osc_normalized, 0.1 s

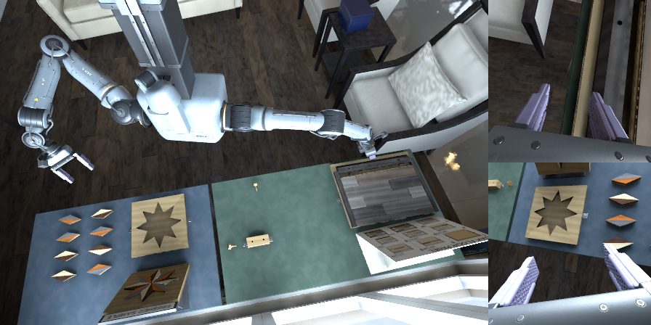R 293 -436 342, 35 45 -82, 56 -80 -20, 94. L -54 918 58, -13 48 -87, 96 27 0, 57. Base. Camera 626 334 1331, -40 -7 -91, -9 99 -4

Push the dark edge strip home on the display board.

[0.000, 0.000, 0.000, 0.000, 0.000, 0.000, -1.00, -0.002, 0.005, -0.030, 0.000, 0.000, 0.000, -0.20, 0.000, 0.000, 0.000]
